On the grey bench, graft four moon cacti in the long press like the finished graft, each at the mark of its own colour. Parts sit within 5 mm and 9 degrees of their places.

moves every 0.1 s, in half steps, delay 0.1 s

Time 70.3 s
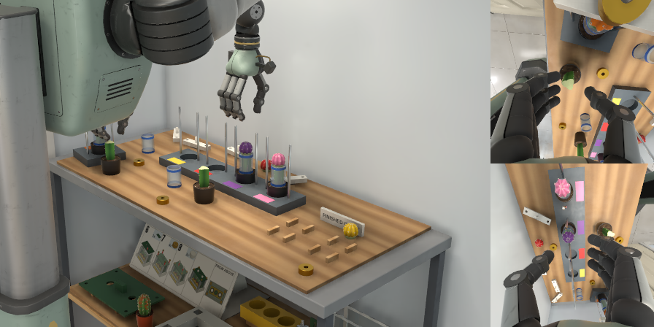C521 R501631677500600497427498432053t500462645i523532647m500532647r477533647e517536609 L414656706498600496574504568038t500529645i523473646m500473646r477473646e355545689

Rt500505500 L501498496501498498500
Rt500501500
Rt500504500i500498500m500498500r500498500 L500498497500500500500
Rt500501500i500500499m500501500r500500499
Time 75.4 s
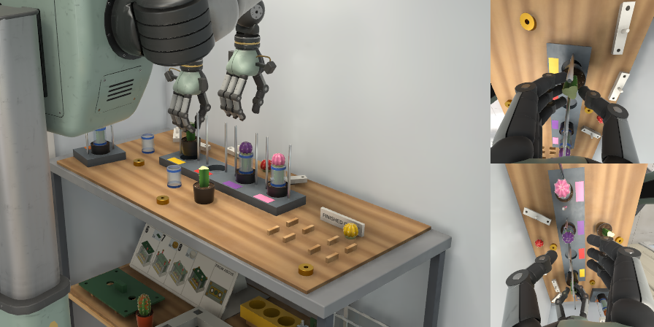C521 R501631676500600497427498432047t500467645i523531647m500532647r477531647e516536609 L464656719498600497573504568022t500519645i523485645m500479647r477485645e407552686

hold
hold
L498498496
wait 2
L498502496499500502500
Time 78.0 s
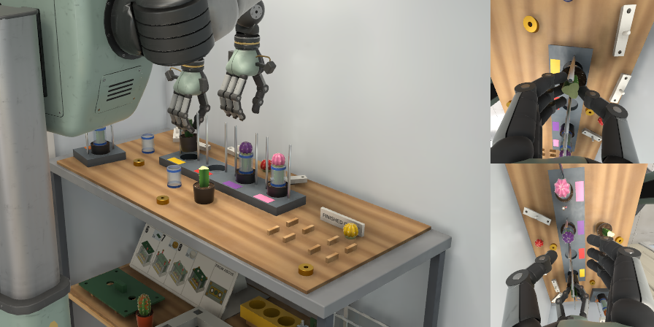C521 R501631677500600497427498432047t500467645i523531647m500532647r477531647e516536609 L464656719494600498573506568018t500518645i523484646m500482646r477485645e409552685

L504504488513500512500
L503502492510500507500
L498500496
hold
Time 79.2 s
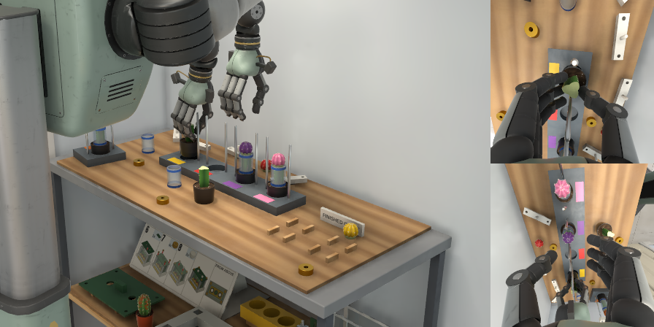C521 R501631676500600497427498432047t500467645i523531647m500532647r477531647e516536609 L465660717484598511573504569018t500518645i523484646m500482646r477485645e416553682

L498520499
L500512497
hold
hold
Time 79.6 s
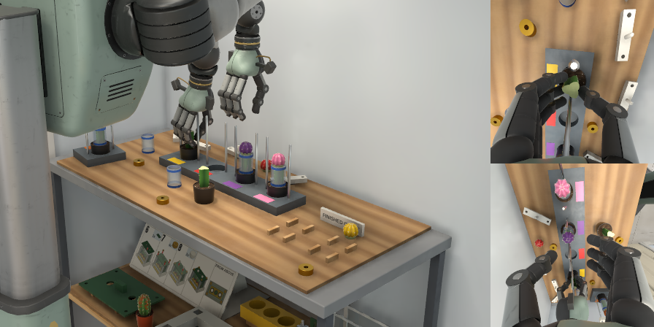C521 R501631677500600497427498432047t500467645i523531647m500532647r477531647e516536609 L465664717484598511573504569018t500518645i523484646m500482646r477485645e418557681

Li500503499
Lt500497499i500502499m500503499
Lt500499500i500501500m500501500
Lt500501500i500499500m500499500
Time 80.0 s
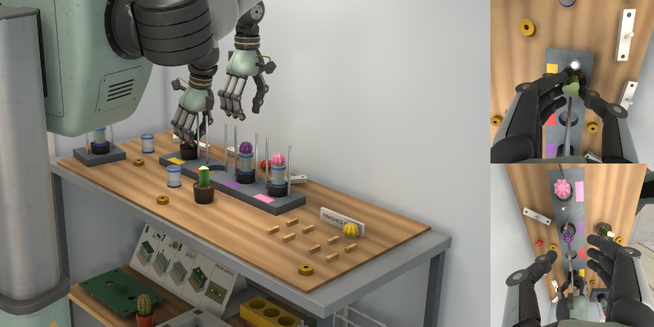C521 R501631676500600497427498432047t500467645i523531647m500532647r477531647e516536609 L465664717484598511573504568018t500518645i523484646m500482646r477485645e417557681

Lr500499500
Lt500501500i500498500m500499500r500498500
Lt500501500m500499500
Lt500503500i500497500m500497500r500496500
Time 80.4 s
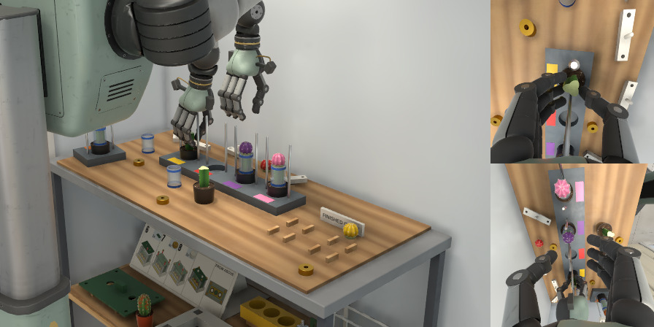C521 R501631676500600497427498432047t500467645i523531647m500532647r477531647e516536609 L465664717484598511573504568021t500520645i523482646m500480647r477484645e417557681

Lt500507500i500493500m500493500r500493501
Lt500509500i500491500m500492500r500491501
Lm500494500
Lm500498500
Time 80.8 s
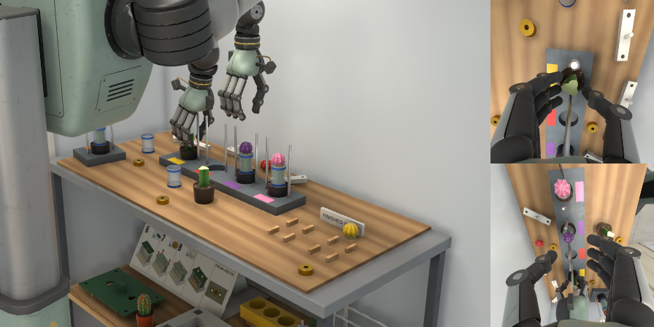C521 R501631676500600497427498432047t500467645i523531647m500532647r477531647e516536609 L465664717484598511573504569035t500526645i523475646m500474647r477476646e417556681

Lr500497500
hold
hold
L485476506t500501500i500499500m500499500r500498500
L466458522498500499500t500505500i500495500m500495500r500495500
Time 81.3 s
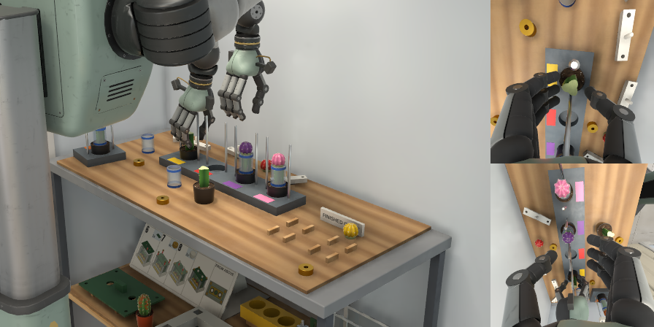C521 R501631676500600497427498432047t500467645i523531647m500532647r477531647e516536609 L464663717484598511573504568039t500529645i523473646m500472647r477473646e417556681

L434462548493500492500
L404478568487500488500
L389492581482500484500
L391504581480502483500
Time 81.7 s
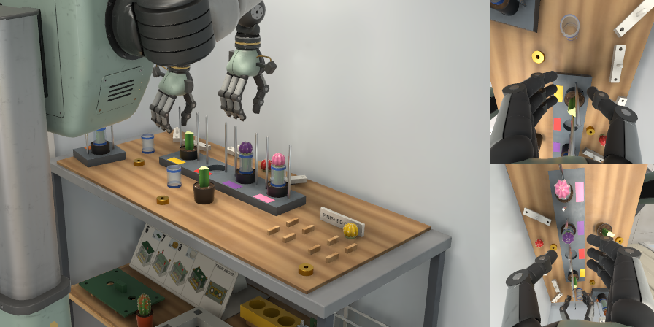C521 R501631676500600497427498432047t500467645i523531647m500532647r477531647e517536609 L449657729490599505573504568047t500533645i523468646m500468647r477468646e403551687

L415520563487502488500
L438530546495500494500
L468530519
L490522503
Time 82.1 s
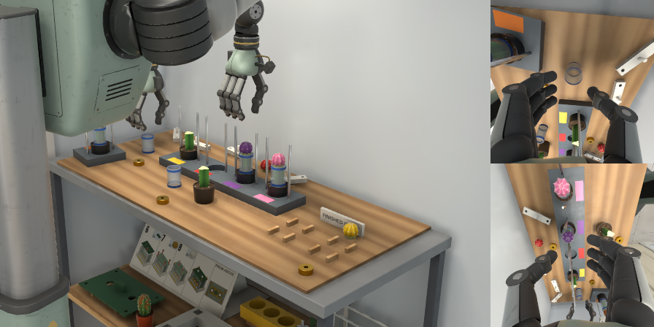C521 R501631677500600497427498432047t500467645i523531647m500532647r477531647e517536609 L432662743498600496574504568048t500534645i523468646m500468647r477468646e393556690

L501512496
hold
hold
hold
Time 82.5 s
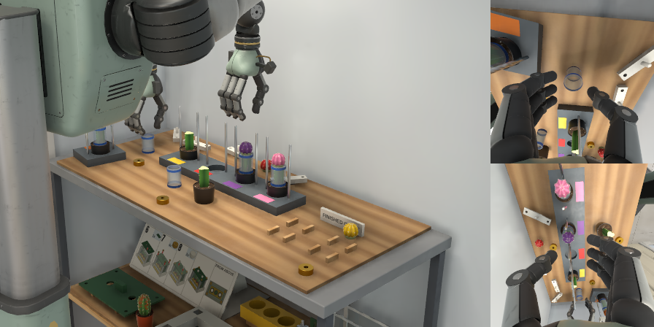C521 R501631676500600497427498432047t500467645i523531647m500532647r477531647e517536609 L432665743498600496574504567048t500534645i523468646m500468647r477468646e393558690

L499498494
hold
L501504496
L501518498
L500530497
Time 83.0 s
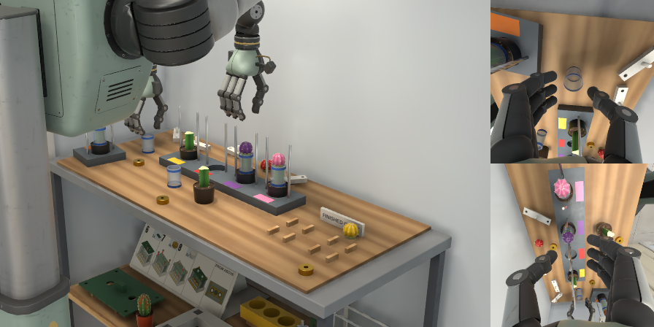C521 R501631676500600497427498432047t500467645i523531647m500532647r477531647e517536609 L432665743498600496574504568048t500534645i523468646m500468647r477468646e393559690

L500532497
L498526496
hold
hold
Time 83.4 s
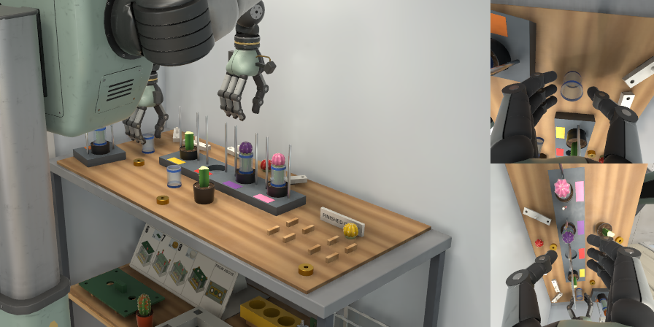C521 R501631677500600497427498432047t500467645i523531647m500532647r477531647e517536609 L432672743498600496574504568048t500534645i523468646m500468647r477468646e397564689

hold
hold
Lt500498500i500501500m500502500r500501500
Lt500494500i500505500m500506500r500505500
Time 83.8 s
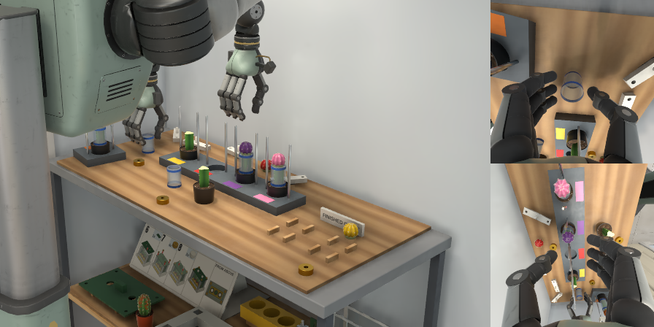C521 R501631676500600497427498432047t500467645i523531647m500532647r477531647e517536609 L432672743498600496574504568048t500534645i523468646m500468647r477468646e396564689

Li500508500m500509500r500508500
Lt500494500i500506500m500505500r500505500
Lt500494500i500505500m500505500r500505500
Lt500495500i500504500m500504500r500504500
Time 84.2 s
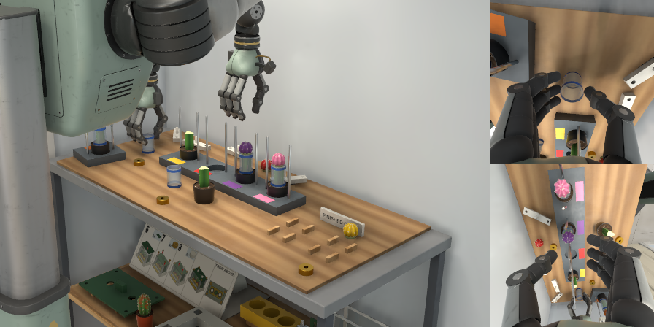C521 R501631677500600497427498432047t500467645i523531647m500532647r477531647e516536609 L432672743498600496574504568035t500528645i523475646m500475647r477474646e396564689

Lt500496499i500501500m500503500r500502500
Lt500495498i500502500m500504499r500502500
hold
Lt500495499i500502500m500506499r500502500
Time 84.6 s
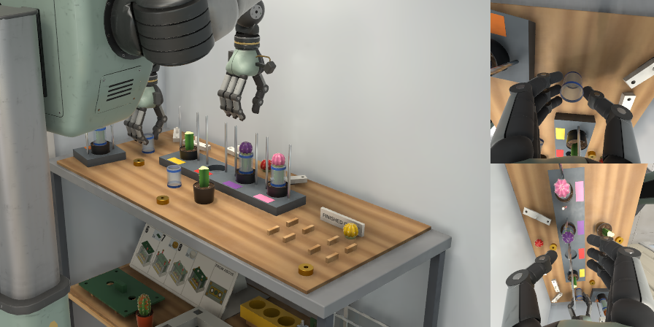C521 R501631676500600497427498432047t500467645i523531647m500532647r477531647e516536609 L432672743498600496574504568031t500524645i523477646m500476647r477477646e396564689

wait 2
Lt500495499i500501500m500507498r500501500
Lr500501500
L499498494
L500498493
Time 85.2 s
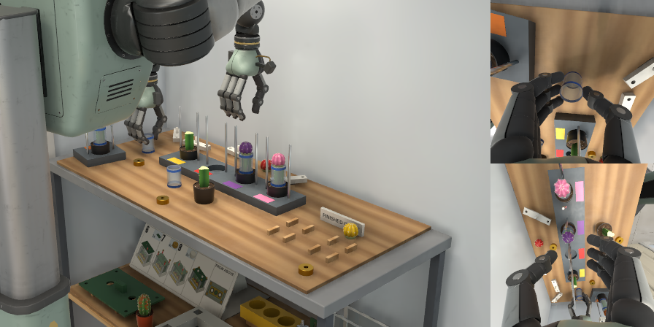C521 R501631676500600497427498432047t500467645i523531647m500532647r477531647e516536609 L432672743498600496574504568030t500524645i523479646m500476647r477479646e396564689

hold
hold
hold
L500468493
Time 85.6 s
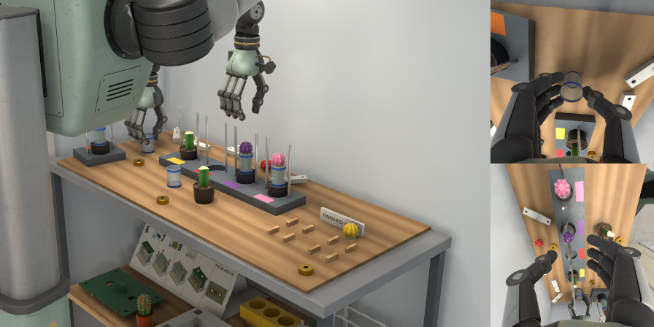C521 R501631676500600497427498432047t500467645i523531647m500532647r477531647e516536609 L432672743498600496574504568030t500524645i523479646m500476647r477479646e396564689

L502436484
L513414460499500502500
L525406431
L535408411
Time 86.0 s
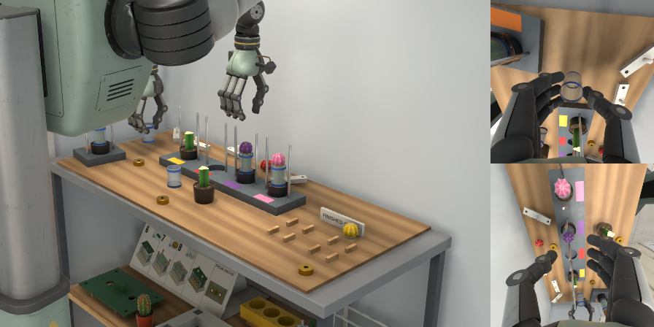C521 R501631677500600497427498432047t500467645i523531647m500532647r477531647e517536609 L433661740497600496574505568030t500524645i523479646m500476647r477480646e390555691

L541418403499500502500
L549426402
L557436408e523460492
L577462445496500502500e568474486
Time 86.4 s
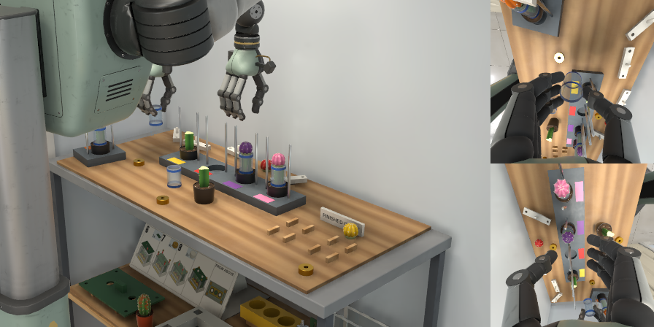C521 R501631676500600497427498432047t500467645i523531647m500532647r477531647e517536609 L442643720497600496574505567030t500524645i523479646m500476647r477480646e383543691

L590492487
L580522520
L556538532
L526536522
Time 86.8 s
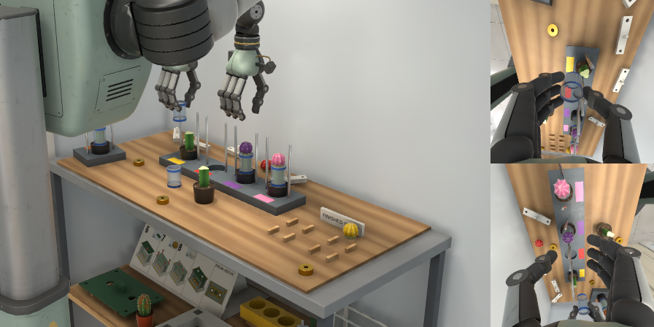C521 R501631676500600497427498432047t500467645i523531647m500532647r477531647e516536609 L459641716495600494574507567030t500524645i523479646m500476647r477480646e400542687

L505524506
hold
L496500495
hold
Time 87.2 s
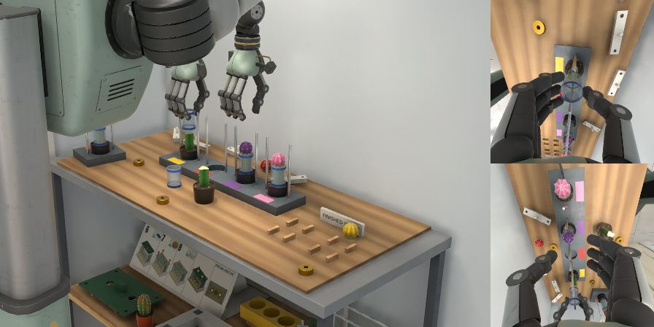C521 R501631676500600497427498432047t500467645i523531647m500532647r477531647e517536609 L463647719496600494574507567030t500524645i523479646m500476647r477480646e407547686

hold
hold
hold
L498498496
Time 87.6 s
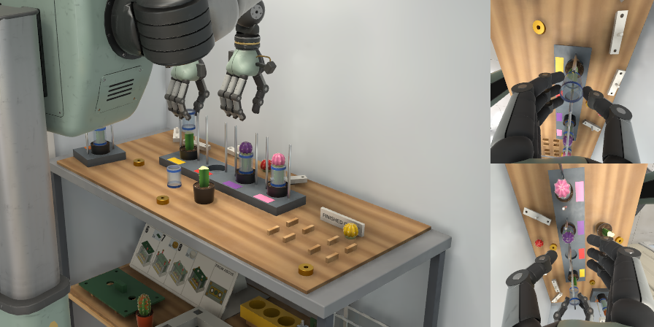C521 R501631677500600497427498432047t500467645i523531647m500532647r477531647e516536609 L463647719496600494574507567030t500524645i523479646m500476647r477480646e406547686

L498498499
hold
hold
hold
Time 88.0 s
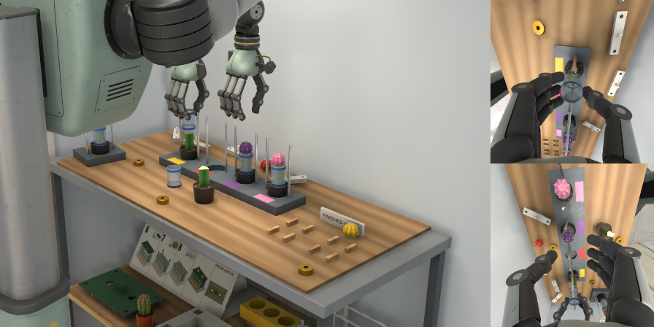C521 R501631676500600497427498432047t500467645i523531647m500532647r477531647e516536609 L463647719496600494574507567030t500524645i523479646m500476647r477480646e407547686

L499518494
L499536494
L500542497
L501542498
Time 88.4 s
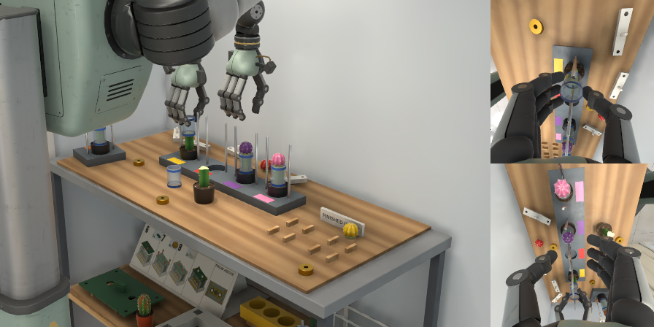C521 R501631676500600497427498432047t500467645i523531647m500532647r477531647e516536609 L463652719496600494574507567030t500524645i523479646m500476647r477480646e407549686

L500542497
L500536497
L500520497
L499506494
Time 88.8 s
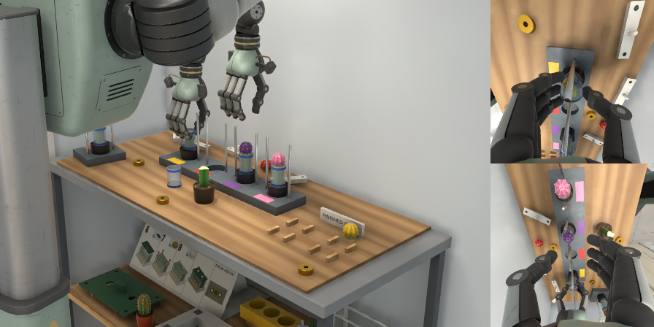C521 R501631676500600497427498432047t500467645i523531647m500532647r477531647e516536609 L463661719496600494574507567030t500524645i523479646m500476647r477480646e410555685

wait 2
Lt500497500m500506499
Lt500499500m500502500
Lt500501500m500499500
Li500499500r500499500
Lt500501500i500498500m500499500r500498500
L498498496t500501500m500499500
L498496496t500504500i500496500m500497500r500496500
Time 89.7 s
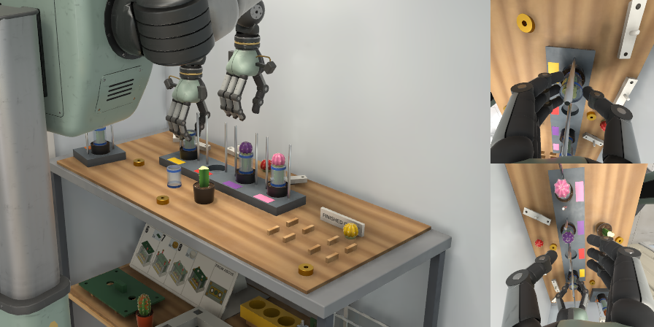C521 R501631676500600497427498432047t500467645i523531647m500532647r477531647e516536609 L463661719496600494574507567033t500525645i523478646m500474647r477478646e410556685

L498488496t500507500i500492500m500494500r500492500
L498464496t500508499i500491500m500493499r500491500
L494436495t500506499i500493500m500496499r500493500
L479408494t500504500r500496500
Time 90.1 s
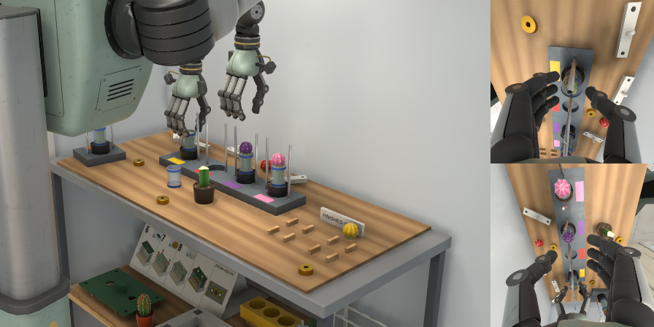C521 R501631677500600497427498432047t500467645i523531647m500532647r477531647e516536609 L463656719496600495574507567045t500531645i523470646m500468647r477471646e409554685

L459392491501500498500
L431398485
L406418482501500498500e402434511
L390442482e392442504
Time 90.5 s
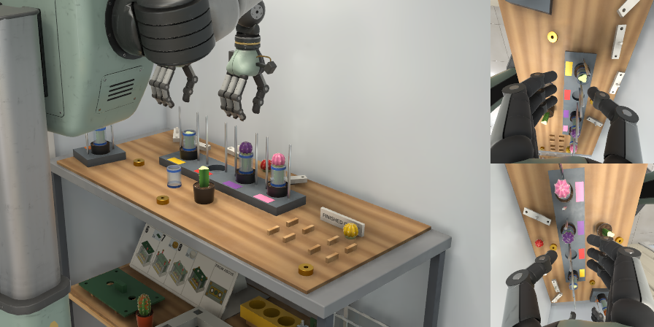C521 R501631676500600497427498432047t500467645i523531647m500532647r477531647e517536609 L452635717497600496574505567049t500534645i523468646m500467646r477468646e394540689

L389464481e393466499
L412490484e418492499
L444508488e453506499
L473512492e484508501
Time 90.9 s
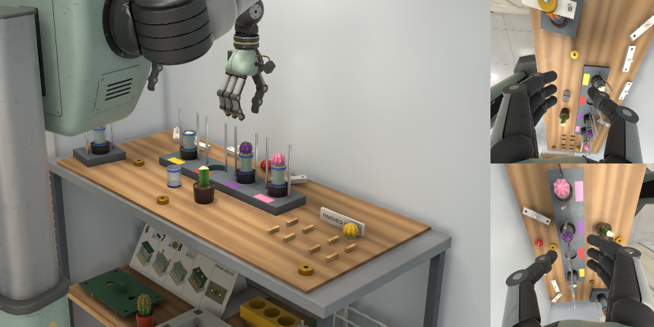C521 R501631676500600497427498432047t500467645i523531647m500532647r477531647e516536609 L431629714498600496574504567049t500534645i523468646m500467646r477468646e370532689

L494504495
hold
hold
B500500499
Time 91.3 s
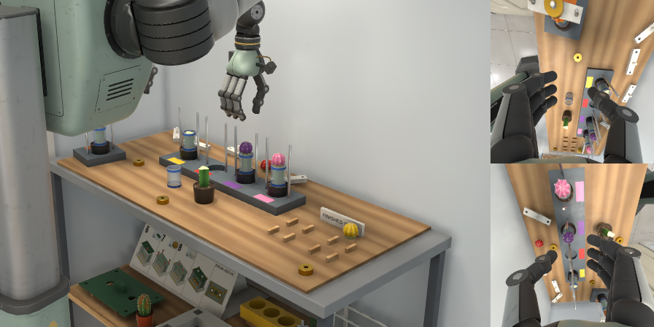C521 R501631676500600497427498432047t500467645i523531647m500532647r477531647e517536609 L429631714497600496574505567049t500534645i523468646m500467646r477468646e367532689

B500504491
B500512477
B500521461
B501529448
